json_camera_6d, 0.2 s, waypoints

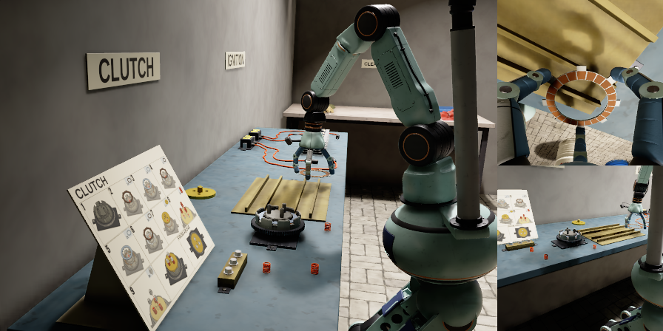R 217 24 1715, -4 97 22, 24 -21 95, 113, tips 0 -53 147, 48 27 147, -74 43 144. Base. Camera 476, 3 -97 -24
{"arm": {"position": [0.217, 0.024, 1.715], "rotation": [-0.969, -0.095, 0.227, 0.242, -0.207, 0.948], "gripper": 0.113, "thumb": [0.000, -0.053, 0.147], "index": [0.048, 0.027, 0.147], "middle": [-0.074, 0.043, 0.144]}, "base": [0.000, 0.000, 0.000]}

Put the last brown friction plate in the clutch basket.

{"arm": {"position": [0.211, 0.025, 1.697], "rotation": [-0.970, -0.090, 0.228, 0.243, -0.219, 0.945], "gripper": 0.098, "thumb": [0.000, -0.050, 0.147], "index": [0.045, 0.024, 0.147], "middle": [-0.071, 0.040, 0.146]}, "base": [0.000, 0.000, 0.000]}
